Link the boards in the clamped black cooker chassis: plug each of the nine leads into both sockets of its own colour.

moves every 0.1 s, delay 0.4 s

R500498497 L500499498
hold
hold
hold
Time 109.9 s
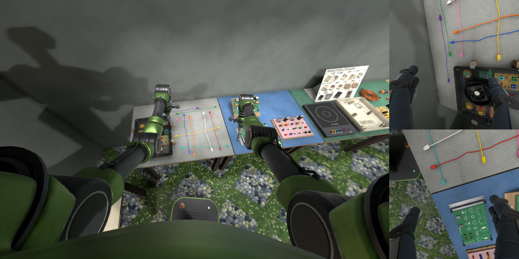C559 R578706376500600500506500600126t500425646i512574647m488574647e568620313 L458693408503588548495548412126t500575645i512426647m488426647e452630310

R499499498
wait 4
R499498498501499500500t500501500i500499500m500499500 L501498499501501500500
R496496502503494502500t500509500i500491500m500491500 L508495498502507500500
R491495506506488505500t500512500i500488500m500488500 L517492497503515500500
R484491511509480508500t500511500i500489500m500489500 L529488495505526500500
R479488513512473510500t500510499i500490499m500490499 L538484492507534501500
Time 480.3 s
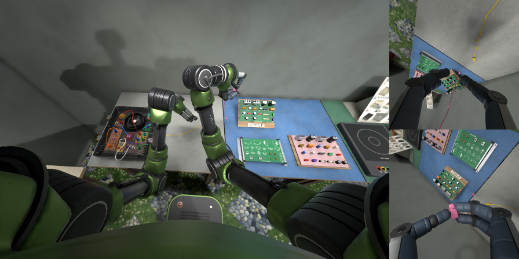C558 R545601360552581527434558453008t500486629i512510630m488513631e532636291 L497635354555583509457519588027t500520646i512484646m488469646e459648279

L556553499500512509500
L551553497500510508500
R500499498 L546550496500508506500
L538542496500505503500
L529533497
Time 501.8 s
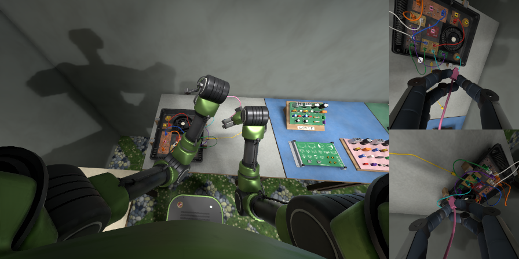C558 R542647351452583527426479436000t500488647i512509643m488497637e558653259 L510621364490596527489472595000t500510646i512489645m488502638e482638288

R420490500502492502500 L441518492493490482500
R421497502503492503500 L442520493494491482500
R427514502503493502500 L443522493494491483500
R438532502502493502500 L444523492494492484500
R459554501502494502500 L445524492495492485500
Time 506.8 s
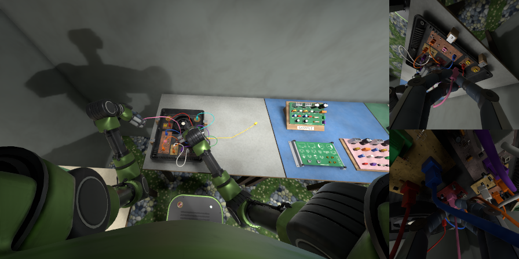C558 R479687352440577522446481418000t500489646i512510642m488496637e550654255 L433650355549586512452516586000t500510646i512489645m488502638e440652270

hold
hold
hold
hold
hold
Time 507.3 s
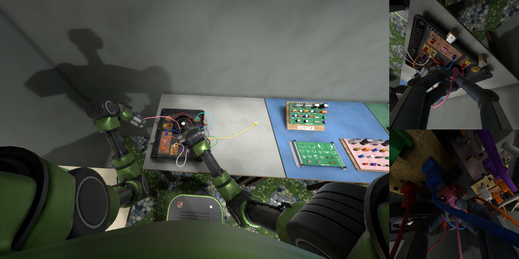C558 R479686351441578521446481418000t500489646i512510642m488497637e550653254 L433650355550586512452516586000t500510646i512489645m488502638e440652270

R502500499
R502499499
R502498499
R502497499
hold
hold
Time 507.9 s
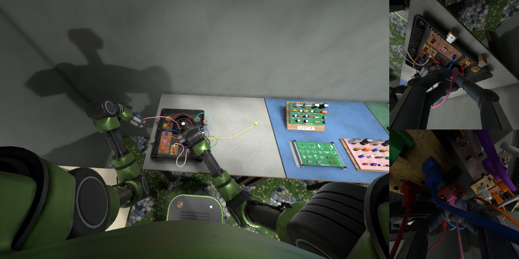C558 R479686351441578521446481418000t500489647i512510643m488497637e550653254 L433650354550586512452516586000t500510646i512489645m488502638e440652269

Rt500502498i500494496m500508507
Rt500484498i500511498m500521508
Rt500487497m500520508
Rt500488495i500510497m500518504
Rt500494499i500507501m500518502
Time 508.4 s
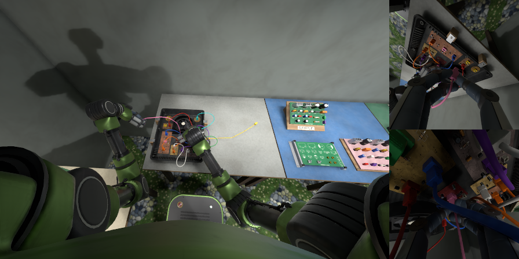C558 R480686351441578521446481418000t500489647i512509643m488497637e550653254 L433650354550586512452516586000t500510646i512489645m488502638e440652269

Rt500500501i500500504m500516501
Rt500503503i500495504
Rt500504502i500494503
Ri500497503
hold
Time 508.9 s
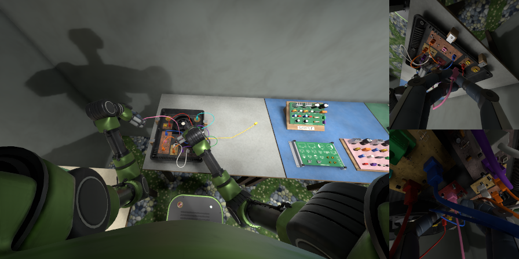C558 R480686351441578521446481418029t500475643i512520641m488522646e550653254 L433650354549586512452516586000t500510646i512489645m488502638e440652269

Rt500501500
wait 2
R509488498
R517475498
R527457497 L504501497
R533445497 L507505494
R537436497 L512510490500500499500
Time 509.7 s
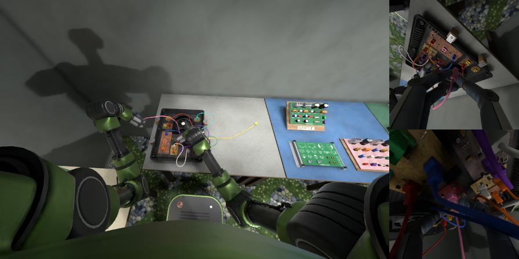C558 R480686351441578521446481418027t500479645i512517647m488531646e550653254 L433650354550586512452516586000t500510646i512489645m488502638e440652269

R537433497 L517515487500500498500
R536431497499498495500 L519519486500500497500
R536431497499497489500 L520522487501500497500
R537433499499494480500 L520523489501500497500
R540437503499492472500 L520524491501500496500
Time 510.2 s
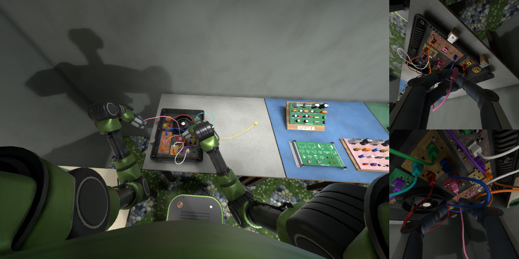C558 R489671350441578521446481418027t500479645i512517647m488531646e552654254 L434651353550586512452516586000t500510646i512489645m488502638e441652267

R547452512498491465500 L519525492500500496500
R552471522498490460500 L519526494500501496500
R553498531497489456500 L519527495
R550520536497488454500 L519526497501500498500
R546537539498488454500 L516524497
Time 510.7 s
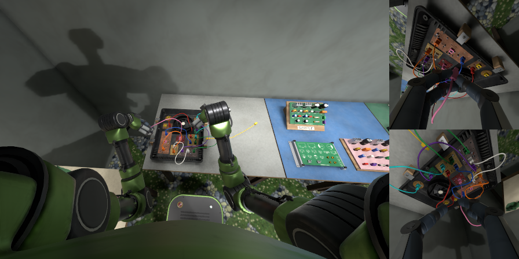C558 R506641350456588518448491415027t500479645i512517647m488531646e547650269 L443661348553584512453518586000t500510646i512489645m488502638e446654256

R542545539498488455500 L513521498
R541550539499488458500 L510519498
R540551539499489462500 L508517498
R537548536500491469500 L507515498
R533543532500493476500 L506513499
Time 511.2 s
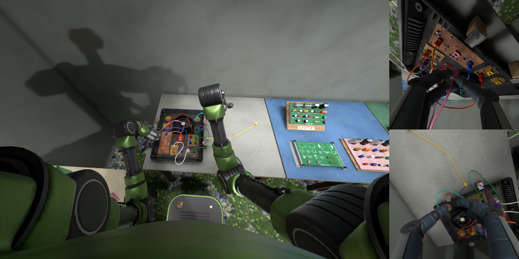C558 R526638361506599512461513409027t500479645i512517647m488531646e542644280 L450671347557581512454519587000t500510646i512489645m488502638e449655247

R527534525500495485500 L505510499
R520526518 L503507499
R512515510 L502504499
R506507504
hold
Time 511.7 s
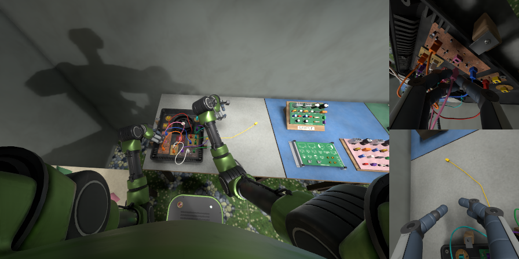C558 R546659379557581514488526404027t500479645i512517647m488531646e543646278 L454679346557581512454519587000t500510646i512489645m488502638e449655243

hold
hold
hold
hold
L501503499499499500500
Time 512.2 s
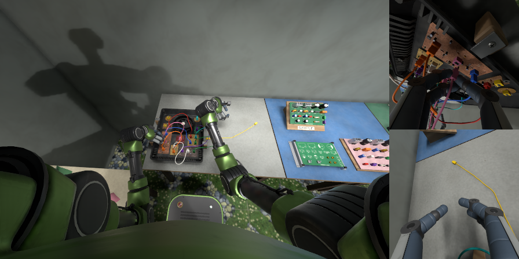C558 R551666384562577516492526404027t500479645i512517647m488531646e545646279 L455681346557581512454519587000t500510646i512489645m488502638e450655243

L501507499499499501500
L502508499499500501500
L502507499499503501500
L503505499500506500500
L503503500500508500500
L502503500500509500500
L501502500500508500500
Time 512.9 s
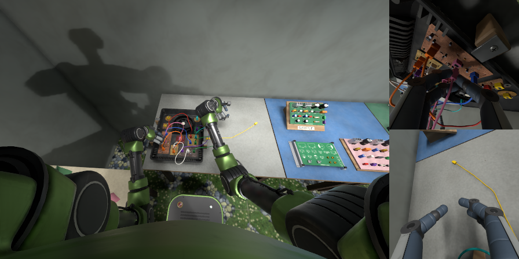C558 R551666384562577516492526404027t500479645i512517647m488531646e545646278 L455683346556582512453520586000t500510646i512489645m488502638e450655242

L500502499500499500500
L500503498500489500500
L500503497500481500500
L500504497500481500500
L501505498500492500500
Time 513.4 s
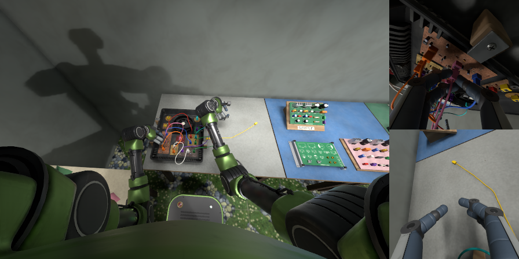C558 R551666384562577516492526404027t500479645i512517647m488531646e545646279 L456685347557582506462520590000t500510646i512489645m488502638e449655245

L501506499500505500500
L501508500500510500500
L500510499
L501511499
L501513498499499500500
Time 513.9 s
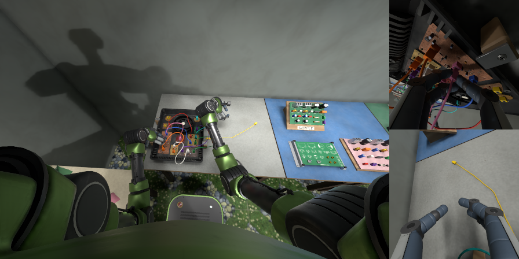C558 R551666384562577516492526404027t500479645i512517647m488531646e545646279 L455685347555582516447520582000t500509646i512489644m488502638e450654240

L501514498
L501513499
L501512498
R500500500
L501506498m500505497
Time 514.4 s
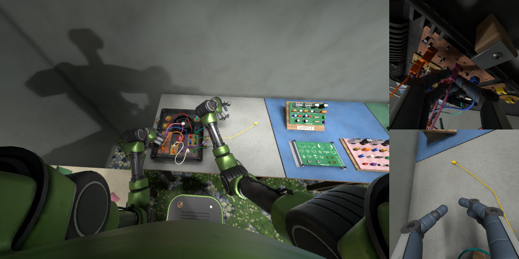C558 R551666384562577516492526404027t500479645i512517647m488531646e544646279 L455687347557582512454520586000t500509645i512488644m488502638e449655243

L501501498m500508495
L502500498m500511493
Lm500508495
Lm500505497
L501501498m500503498
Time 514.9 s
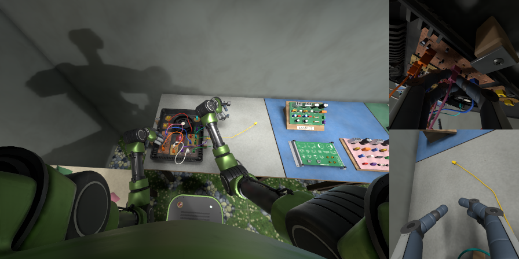C558 R551666384562577516492526404027t500479645i512517647m488531646e544646280 L455688348557582512453520586000t500508645i512488644m488502638e449655243

hold
hold
hold
hold
hold
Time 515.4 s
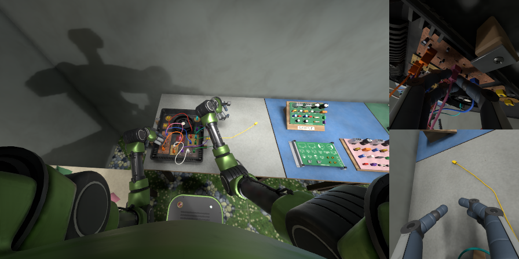C558 R551666384562577516492526404027t500479645i512517647m488531646e545646279 L456687347556582512453520586000t500509645i512488644m488503638e450654242

L501500498
L501498498
L501497498
hold
L501497499
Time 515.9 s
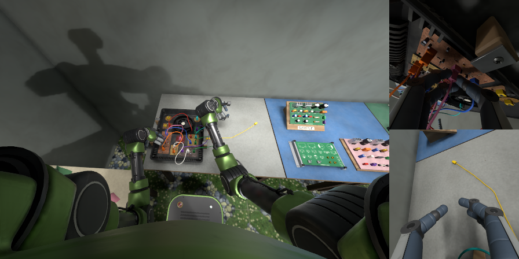C558 R551666384562577516492526404027t500479645i512517647m488531646e545646279 L455687347556582512453520586000t500509645i512488644m488502638e450654242

hold
hold
Lt500513500i500490500m500480509
Lt500514497i500489498m500479508
Lt500511495i500490497m500480507
L501499499t500512498i500491499m500482503
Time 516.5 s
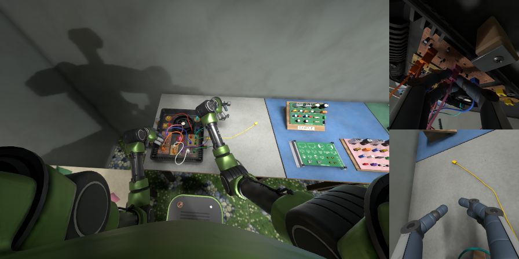C558 R551666384562577516492526404027t500479645i512517647m488531646e545646278 L456687346556582511453521586000t500510646i512489644m488502638e450654241

Lt500503501i500500502m500484501
Lt500500504i500504504
Lt500496503
Li500504502
Li500502501
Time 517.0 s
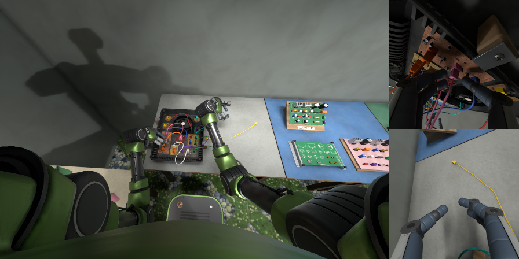C558 R551666384562577516492526404027t500479645i512517647m488531646e545646279 L456686346557582512453520586024t500522642i512480642m488481646e450654242

Li500501501
hold
hold
hold
hold
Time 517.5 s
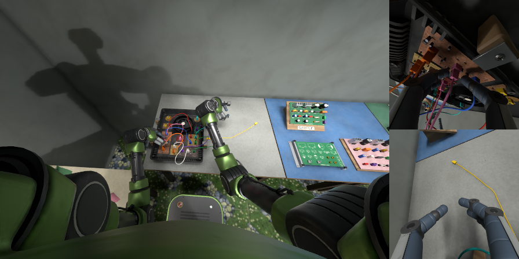C558 R551666384562577516492526404027t500479645i512517647m488531646e545646279 L456686346557582512453521586028t500521646i512483646m488469646e450654242

L500500499
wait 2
L492486499
L486471500
L485449500
L489433500
L494422500
L498419499
L500424498500500500500
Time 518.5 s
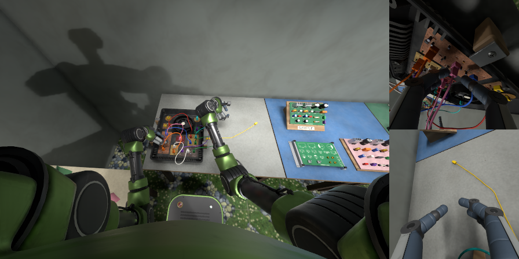C558 R551666384562577516492526404027t500479645i512517647m488531646e545646279 L454683346556582512453520586028t500521646i512483646m488469646e450655243

L500432498
L501446498
L501460499
L501476499
hold
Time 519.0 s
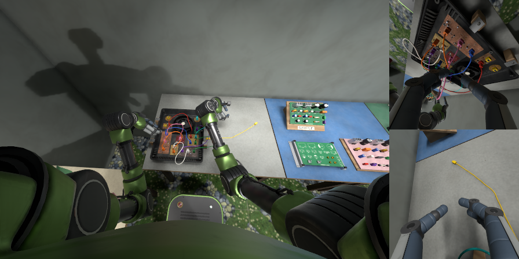C558 R551666384562577516492526404027t500479645i512517647m488531646e545646279 L451655347556582512452520586028t500521646i512483646m488469646e446654257

hold
hold
hold
hold
B500494500
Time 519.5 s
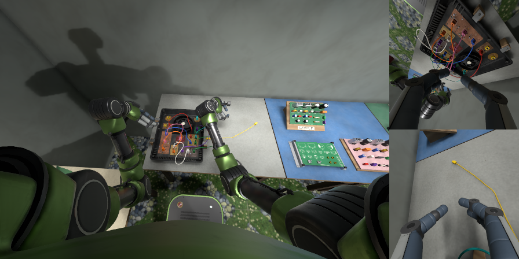C558 R551666384562577516492526404027t500479645i512517647m488531646e545646278 L451637346556582512452520586028t500521646i512483646m488469646e443652269

B500484500
B500472500
B500461500
B500451500
B500444500
B500439500
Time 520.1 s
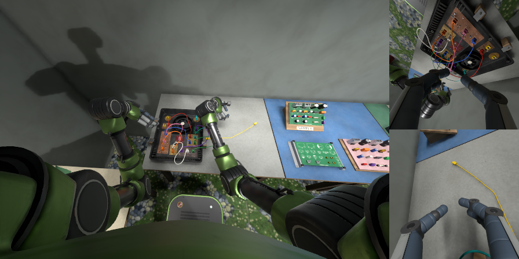C558 R552666384562577516492526404027t500479645i512517647m488531646e547646278 L451637346557581512453521586028t500521646i512483646m488469646e445652269

L499499499 B500436500
B500435500
B500437500
B500440499
B500445499
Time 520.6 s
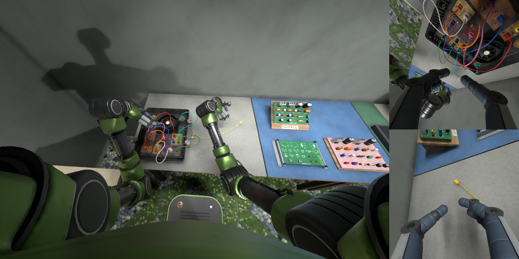C558 R551666384562577516492526404027t500479645i512517647m488531646e545646278 L451636346556582512452520586028t500521646i512483646m488469646e443652270

B500452500
B500462500
L497500499500500500500 B500473500
B500484500
hold
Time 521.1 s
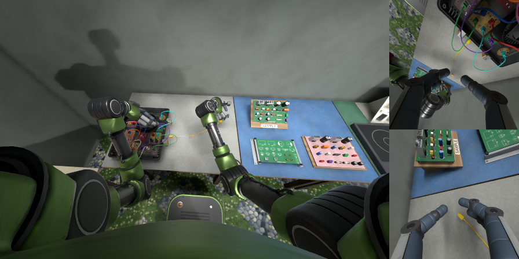C558 R551666384562577516492526404027t500479645i512517647m488531646e544646278 L450636347556582512452520586028t500521646i512483646m488469646e441652270

L497500499
hold
hold
hold
hold
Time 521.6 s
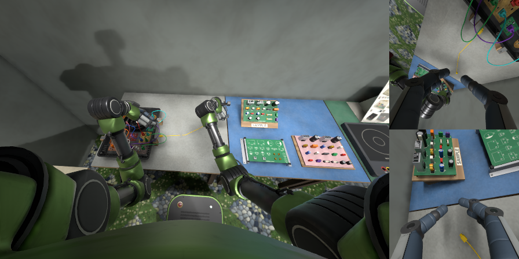C558 R550666384562577516492526404027t500479645i512517647m488531646e543646279 L450636347556582512452520586028t500521646i512483646m488469646e441652270

hold
hold
hold
Rt500495500m500487500
Rm500480496
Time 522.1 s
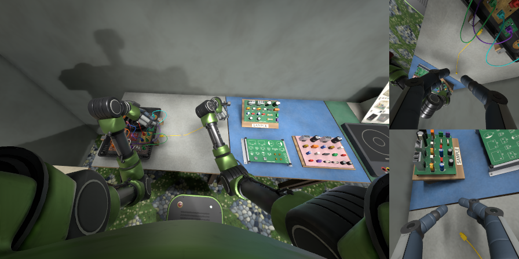C558 R551666384562577516492526404027t500479645i512517647m488531646e545646278 L450636346556582512452520586028t500521646i512483646m488469646e442652270

Rm500477493
Rm500477491
Rm500479489
Rm500480488
Rm500481486
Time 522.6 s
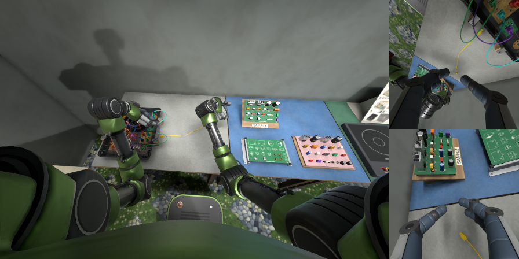C558 R551666384562577516492526404026t500476645i512517647m488523646e545646278 L451636346556582512452520586028t500521646i512483646m488469646e443652270

Rm500483485
Rm500487486
Rm500492488
Rm500496490
Rm500498491
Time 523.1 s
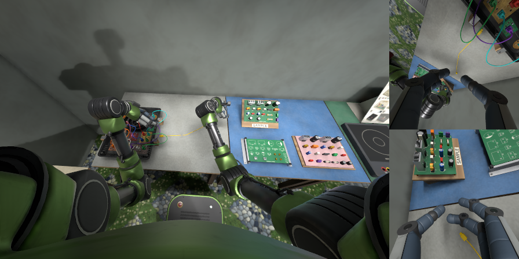C558 R551666384562577516492526404014t500474645i512517647m488494632e545646278 L450636346556582512452520586028t500521646i512483646m488469646e442652270

Rm500499492
Rm500499492
R497503499m500500497
R489508500500499500500m500500498
R478516500500496500500m500500498
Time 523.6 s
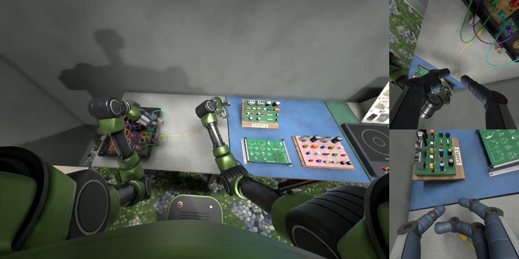C558 R551666384562577516492526404006t500474645i512517647m488478612e545646278 L450636346556582512452520586028t500521646i512483646m488469646e442652270

R468523500500491500500
R461529500500486500500m500500498
R459532500500483500500m500500498
R460534501501481500500m500500498
R464537502501480500500m500500498
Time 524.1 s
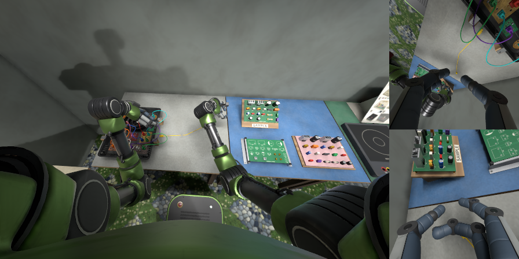C558 R548669384562577517493526404005t500474645i512517647m488477606e544646278 L450636346556582512452520586028t500521646i512483646m488469646e442652270

R475538504500482501500m500500498
R491537507500485501500m500500498
R504532508500490501500m500500498
R510526507m500500498
R508517505m500500498
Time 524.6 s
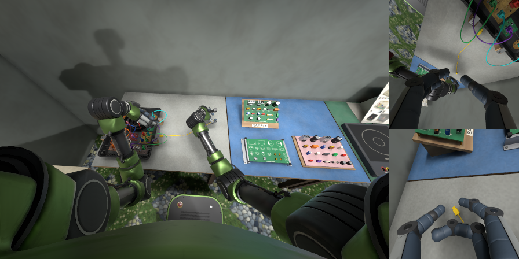C558 R531683385557576531516526405006t500474645i512517647m488478603e542647274 L451636346556582512452520586028t500521646i512483646m488469646e443652270

R505509502
Rm500501498
hold
Rm500501498
R501502500i500501501m500500499
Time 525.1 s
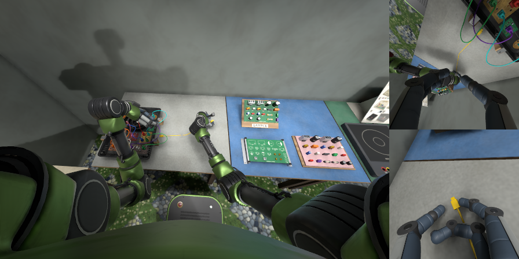C558 R530696388552577538529526408006t500474645i512516646m488478600e543648273 L450636347556582512452520586028t500521646i512483646m488469646e442652270

Rt500504501
Rt500505500
Rt500505500
Rt500506499
Rt500506499
Rt500506499
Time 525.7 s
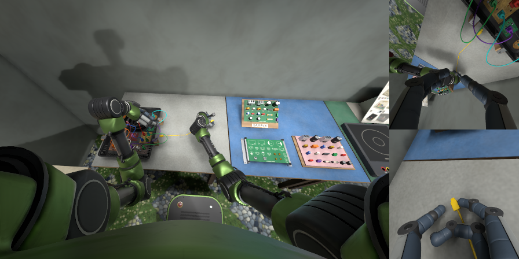C558 R530696389552576539530526408004t500476646i512515646m488478597e544648274 L451636347556582512452520586028t500521646i512483646m488469646e443652270

Rt500506499
Rt500505499
Rt500505499
Rt500505499
Rt500504500
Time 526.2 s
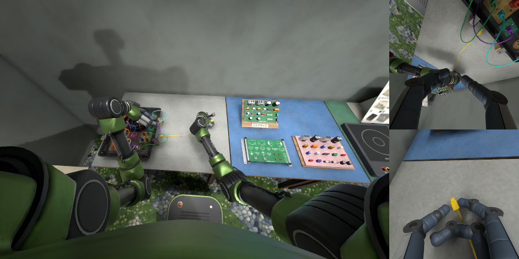C558 R530696389552576539530526408000t500483645i512515646m488478597e544648274 L451636347556582512452520586028t500521646i512483646m488469646e443652270

hold
Rt500502500
hold
Rt500501500
hold
R502502498
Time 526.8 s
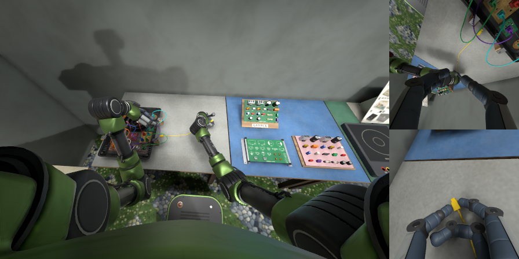C558 R530696389551576539530527408000t500489645i512516646m488478597e544648274 L451636347556582512452520586028t500521646i512483646m488469646e443652270

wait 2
R502502498500500500500t500507498i500497500
Rt500508497i500493498
Ri500494498
R502502498t500506498
Rt500505498
hold
Ri499496498
Ri499496498
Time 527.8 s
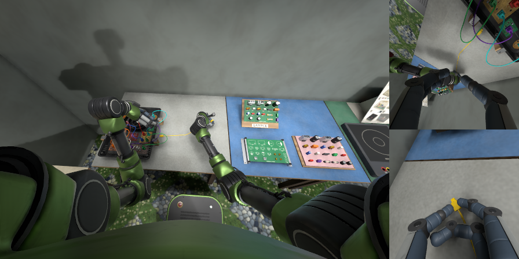C558 R530696389551576540530527409000t500491645i512514646m488478597e544648273 L451636347556582512452520586028t500521646i512483646m488469646e443652270

Rt500504499i499496499
Ri499496499
Ri499496499
Ri499496499
Ri499496499
Rt500504499i499496499
